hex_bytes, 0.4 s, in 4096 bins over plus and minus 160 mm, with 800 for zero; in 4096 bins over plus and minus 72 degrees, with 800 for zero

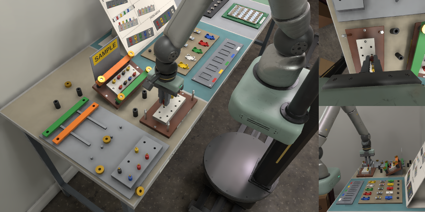R 28 691 602, -1 100 0, -83 0 55, 11. Base. Camera 755, 1 77 64, 100 -2 0

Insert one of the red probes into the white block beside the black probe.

80480481F800800800EF6800800800
